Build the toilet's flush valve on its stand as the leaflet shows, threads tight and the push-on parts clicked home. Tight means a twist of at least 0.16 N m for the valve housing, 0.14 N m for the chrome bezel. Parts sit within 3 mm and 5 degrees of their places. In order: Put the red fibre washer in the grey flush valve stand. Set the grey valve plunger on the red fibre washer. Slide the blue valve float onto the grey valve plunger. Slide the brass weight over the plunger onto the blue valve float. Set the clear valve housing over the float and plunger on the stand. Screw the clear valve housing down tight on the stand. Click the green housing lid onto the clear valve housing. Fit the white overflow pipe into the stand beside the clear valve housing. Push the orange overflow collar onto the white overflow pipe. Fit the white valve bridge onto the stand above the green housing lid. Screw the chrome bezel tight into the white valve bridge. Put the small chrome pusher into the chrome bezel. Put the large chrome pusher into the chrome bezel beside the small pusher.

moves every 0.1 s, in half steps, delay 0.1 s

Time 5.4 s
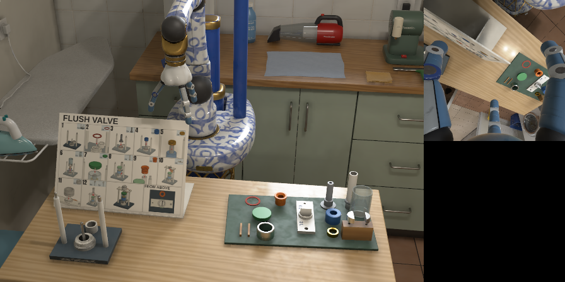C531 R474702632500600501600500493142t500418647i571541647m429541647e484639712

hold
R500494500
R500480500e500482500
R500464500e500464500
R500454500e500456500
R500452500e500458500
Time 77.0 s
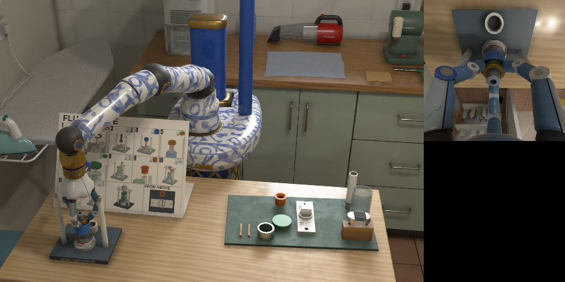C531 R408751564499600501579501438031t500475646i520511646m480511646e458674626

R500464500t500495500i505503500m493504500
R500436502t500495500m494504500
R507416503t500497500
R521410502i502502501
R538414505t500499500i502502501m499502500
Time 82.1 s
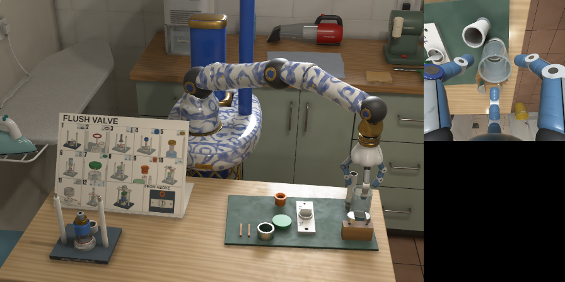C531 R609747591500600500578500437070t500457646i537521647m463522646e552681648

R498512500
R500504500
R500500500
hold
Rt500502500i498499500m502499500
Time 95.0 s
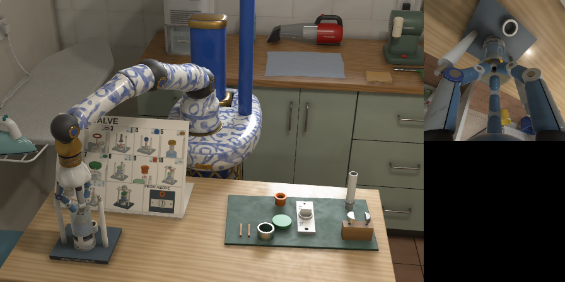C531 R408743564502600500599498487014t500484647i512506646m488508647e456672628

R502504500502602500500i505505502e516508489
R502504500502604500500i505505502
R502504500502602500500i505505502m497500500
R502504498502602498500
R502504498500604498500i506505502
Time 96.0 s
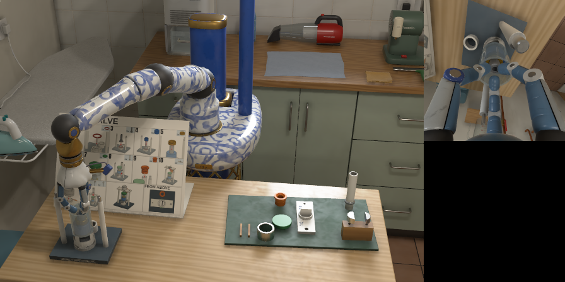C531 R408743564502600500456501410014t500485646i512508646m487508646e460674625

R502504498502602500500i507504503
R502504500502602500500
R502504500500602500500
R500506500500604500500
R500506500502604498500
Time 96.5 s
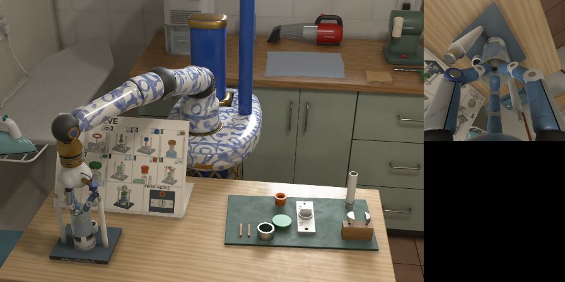C531 R408743564502600500401502483014t500485646i513508647m487508646e463676623

R500506500502602498500m495500502
R502506498502602500500e508514490
R502506500502602500500m494501502
R500506500502602498500
R500506500502604498500i506503502
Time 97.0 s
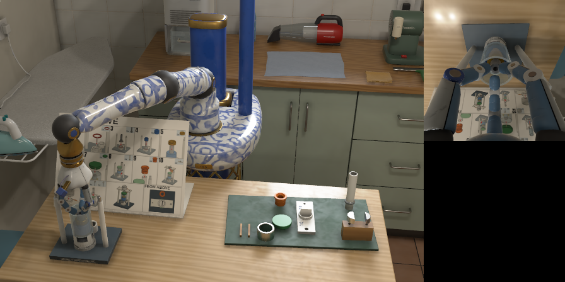C531 R408743564501600499429501570015t500485646i514509647m488508646e465678622

R500506502502604498500m493501502
R502506502502600498500i505503502e507512493
R502506502502582498500
R502506502502558500500
R502506502502532500500i504504502
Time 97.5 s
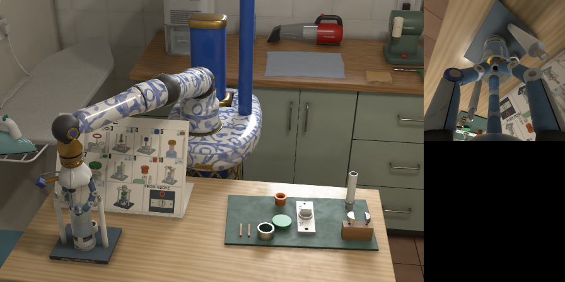C531 R408743564502600500510500600014t500484647i515507647m488506646e466680621

R500506502500512498500m492503503
R500506500500504498500m492504504
Ri503505502m492505504
Rm492505503
R502506502m491505503
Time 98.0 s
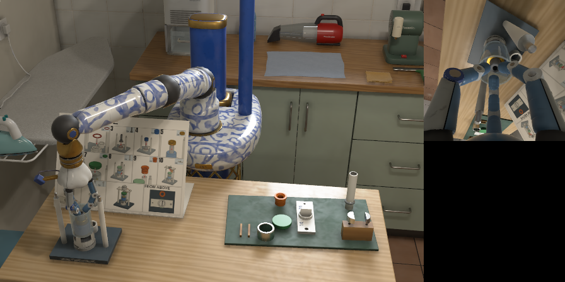C531 R408743564502600500524500597015t500484647i514507647m488506646e465681620

R502498502
R502490502i503504502
R502482502m491505503
R502482502500496500500i499500500
R500488500500480500500i497497498m496503501
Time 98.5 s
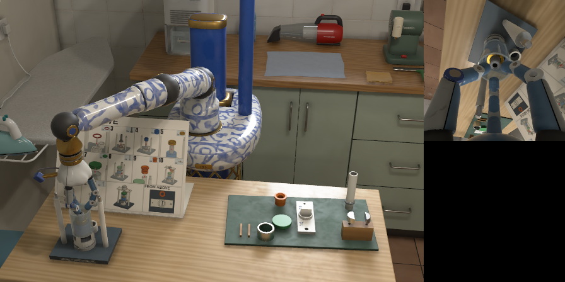C531 R408740564502600500524500597022t500484647i517511649m481510649e465680621

R500496500500458500500m504498499
R500500500498430500500m507497498
R500500500498410500500
R500498500498402500500e498498500
R498498500498400500500m502499499
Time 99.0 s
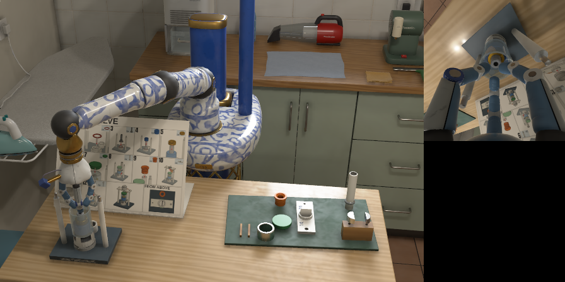C531 R408740564502600500466501594017t500484647i514508647m485509647e464678622

R500500500500398500500
R500500502500398500500
R498498500498400500500
R500498500498400500500
R500500500498400500500
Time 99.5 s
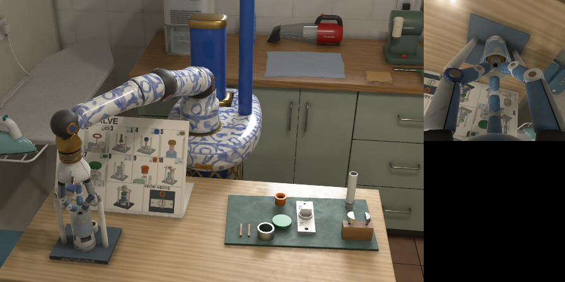C531 R408739564502600500404502527016t500484647i514508647m486508647e463677623

R500500500498400500500
R498498500498400500500
R498500502500398500500e494500503
R500500500500400502500
R502500500498400500500
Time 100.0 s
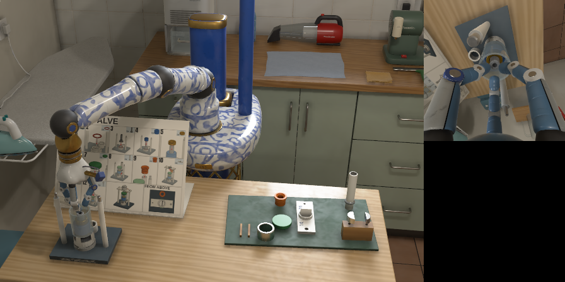C531 R408740564502600500422502437016t500484647i514508647m486508647e461675624

R500498502498400500500
R498498502498398500500
R500500500500398500500
R500500500500400502500
R498500500498400502500
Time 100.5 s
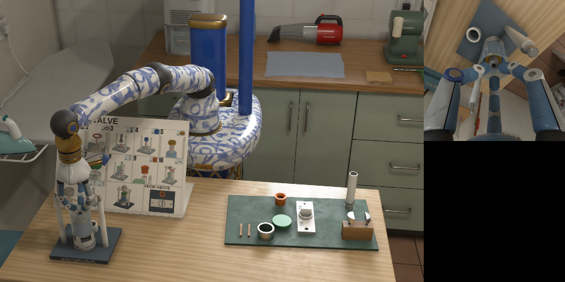C531 R408740564502600500505500400016t500484647i514508647m486508647e459673626

R500498500498400500500e496498503
R500498500498400500500
R500500500498400500500
R498500502498400502500
R498500500500400502500
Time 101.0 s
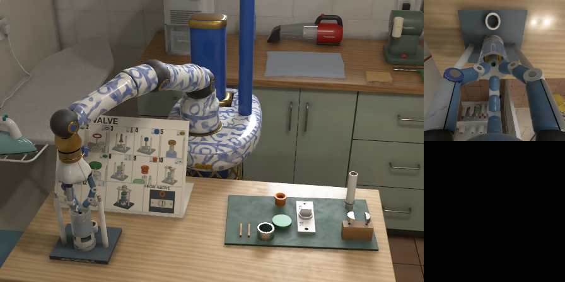C531 R408739564502600499578498438016t500484647i514508647m486508647e458672627

R500500500500400500500
R500500500498398500500
R500498502498400500500
R500498502498404502500
R500500500498420502500
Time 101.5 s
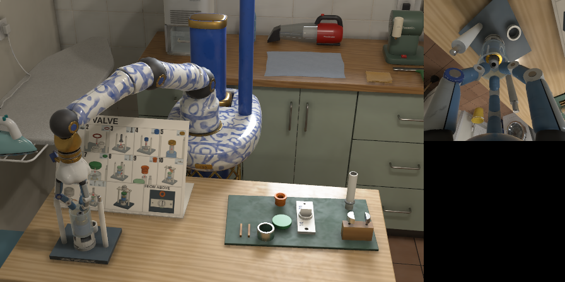C531 R408739564502600500593498536016t500484647i514508647m486508647e455671629

R500502500500442500500
R500508500500470500500
R498516500e505504495
R500518500
R500518500500500500500
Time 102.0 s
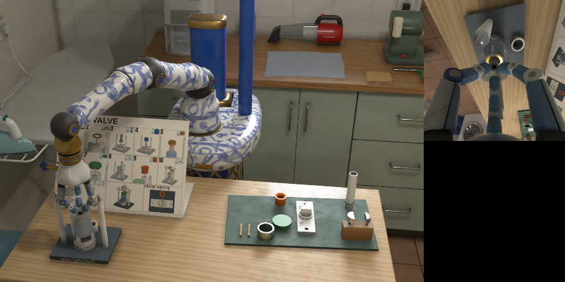C531 R408742564502600500574499567016t500484647i514508647m486508647e454671630

R500510500
hold
hold
R500504500500522500500
R500504500500546500500i503501502
R500504500500572500500i503502502m498500501
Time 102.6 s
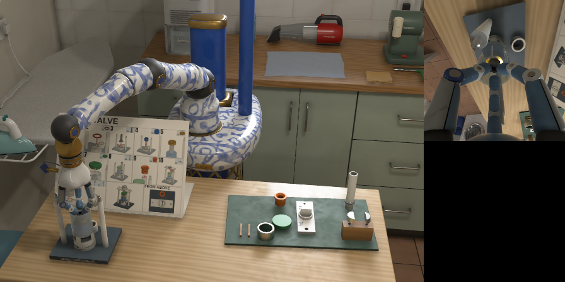C531 R408743564502600500578498562013t500484647i512506646m488508646e454671629

R502504498502592498500i503503502
R502504498502600498500i503505502
R500504500500602500500
R502504500500602500500i503505502m498501501
R502504500502602500500e514506489
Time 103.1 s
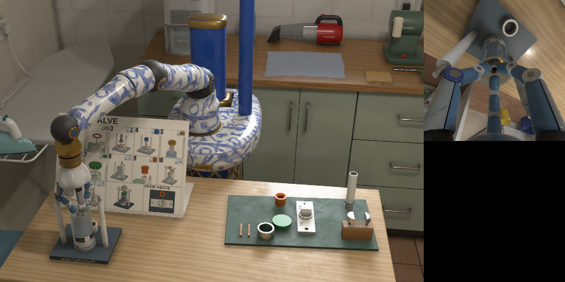C531 R408743564502600500599498487014t500484647i512506646m487507647e456672628

R502504500502602498500i504505502
R502504500502602498500
R502504500502602500500
R504502497502602500500i505505502
R504502497502602500500m497501500
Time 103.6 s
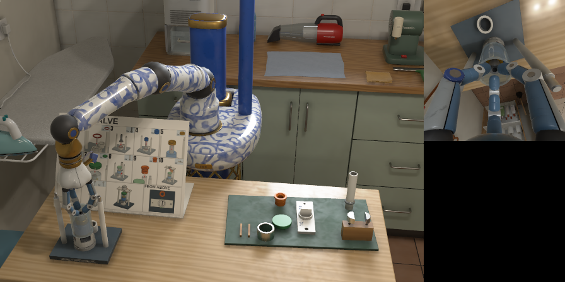C531 R408744564502600500547499412013t500485646i512507646m487508647e459673626

R502504498502604500500e510512490
R502504498500604500500
R502504498500602500500i506505502m497501501
R502504498502602498500i506505503
R502504498502602498500m497501502
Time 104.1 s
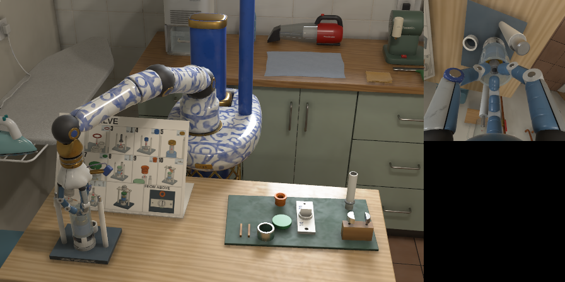C531 R408744564502600500456500410014t500485646i512508646m487507646e461675624

R502504498502602500500m497501502e510512490
R502504498502604500500i506504503
R500504498502604500500i507504503
R500504500502602500500
R500506500502602500500
